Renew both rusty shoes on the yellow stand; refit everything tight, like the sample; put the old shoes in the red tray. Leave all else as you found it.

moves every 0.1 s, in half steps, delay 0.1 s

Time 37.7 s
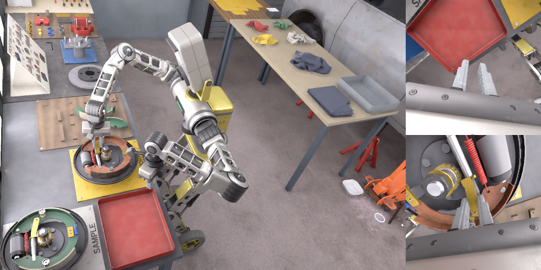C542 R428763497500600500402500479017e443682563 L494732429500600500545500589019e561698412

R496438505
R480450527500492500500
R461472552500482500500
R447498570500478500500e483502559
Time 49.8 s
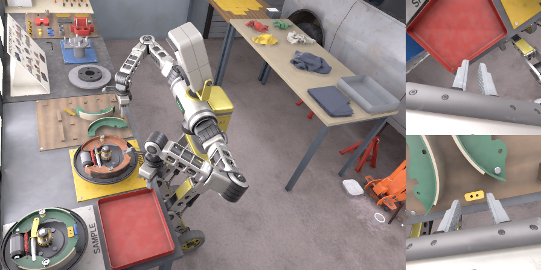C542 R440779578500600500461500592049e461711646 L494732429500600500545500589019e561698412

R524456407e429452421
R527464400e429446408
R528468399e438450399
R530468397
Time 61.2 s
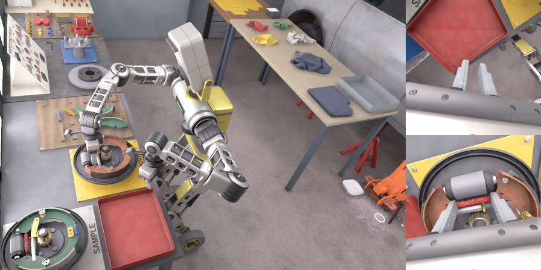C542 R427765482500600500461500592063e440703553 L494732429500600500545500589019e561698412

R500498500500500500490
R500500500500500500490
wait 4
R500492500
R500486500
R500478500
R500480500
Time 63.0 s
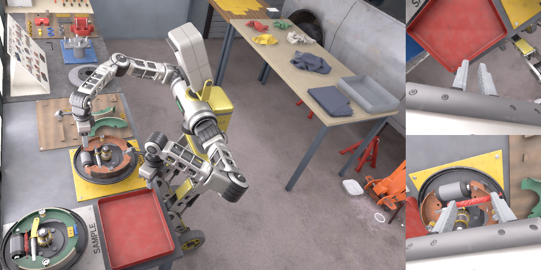C542 R414752494500600499461500592063e438696563 L494732429500600500545500589019e561698412

R426526572
R428534571
R428538568
R430542567
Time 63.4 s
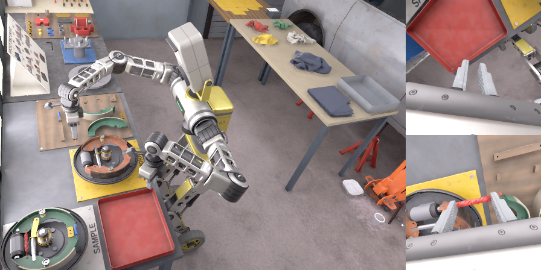C542 R398757510500600500461500592063e434700573 L494732429500600500545500589019e561698412

R430542567
R430544567
R435550561
R446554551
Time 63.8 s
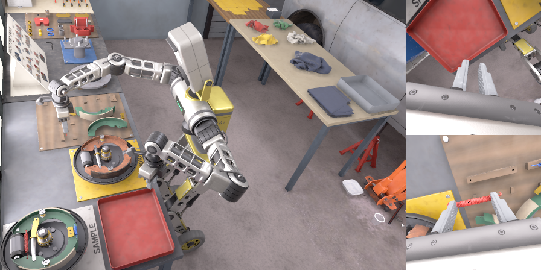C542 R383767525500600500461500592063e432707577 L494732429500600500545500589019e561698412

R468552530
R488546511
R498526501
R500508500
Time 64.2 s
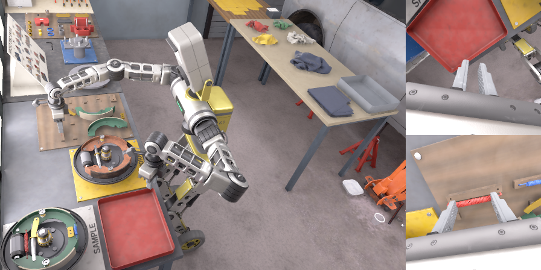C542 R375778532500600500461500592063e432714576 L494732429500600500545500589019e561698412

hold
hold
R500502500
R500506500
R502508499500498500500
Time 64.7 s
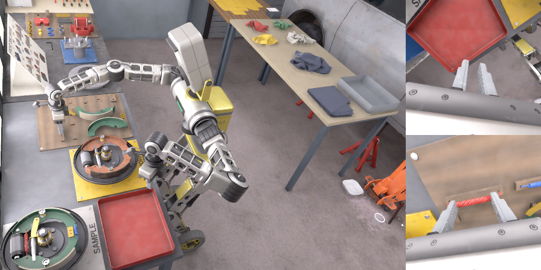C542 R375779532500600500461500592063e432715577 L494732429500600500545500589019e561698412

R502508499
R500508500
R500508500
R500508500
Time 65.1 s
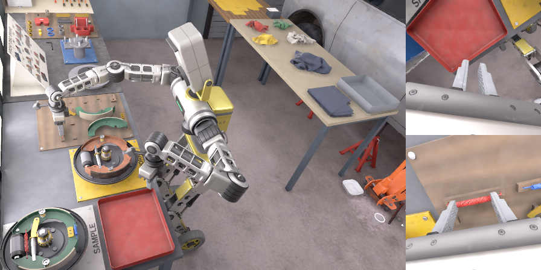C542 R375781532500600500460500592063e432716576 L494732429500600500545500589019e561698412

R500508500499500506500
R500508500497500510500
R501506502496500508500
R500506500496500505500
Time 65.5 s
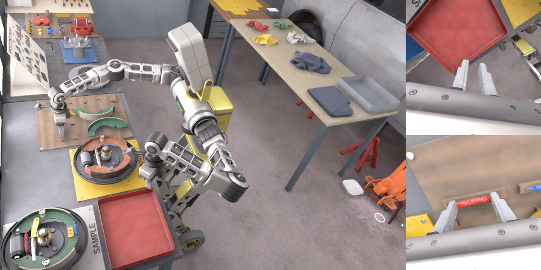C542 R376783532495600499460500592063e431716579 L494732429500600500545500589019e561698412

hold
hold
R500500500500500500512
hold
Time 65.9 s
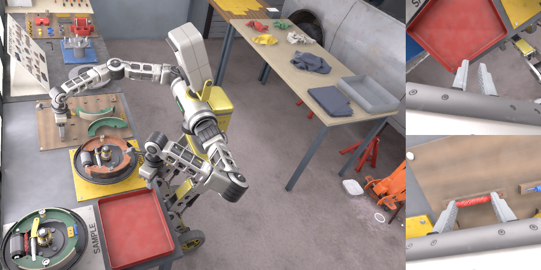C542 R376783532494600497460500592063e431715582 L494732429500600500545500589019e561698412

hold
hold
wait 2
R500490500
R502478499
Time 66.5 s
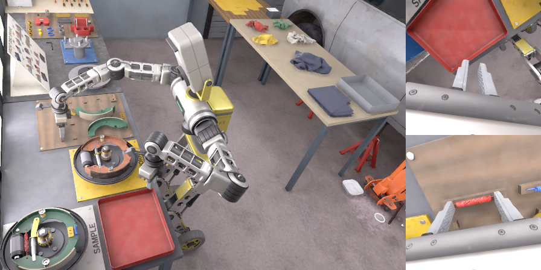C542 R376783532494600497460500592075e431715582 L494732429500600500545500589019e561698412

R509458491500492500500
R519444482500480500460
R538442463500468500460
R558448446500458497460
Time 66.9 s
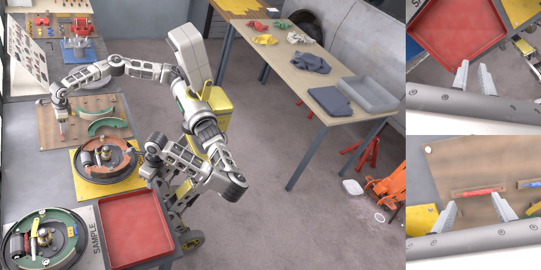C542 R378774529494600497451500587051e431711583 L494732429500600500545500589019e561698412

R568452437502450496487
R569454436502446499500e504466475
R568456437502446499500
R569458436502446499500
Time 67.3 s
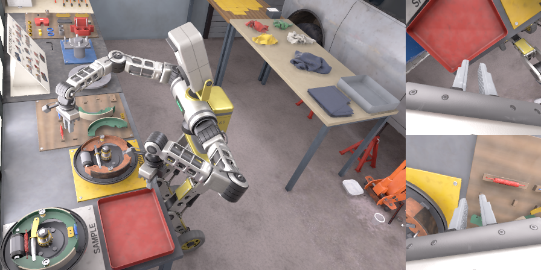C542 R393763516496600496422500563023e432704580 L494732429500600500545500589019e561698412

R571462434503446498500
R570466433503446498500
R570470433502446499500
R572474432502448499500
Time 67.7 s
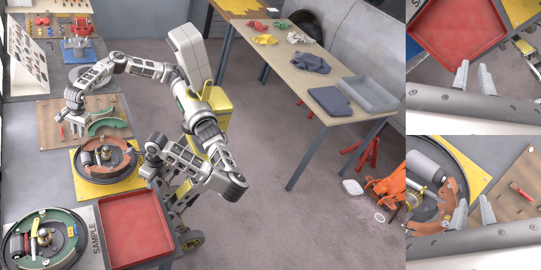C542 R408755501499600497404500527023e434700571 L494732429500600500545500589019e561698412

R574478432502448499500
R573484430502446499500
R572492432503446500500
R570502433503450500500
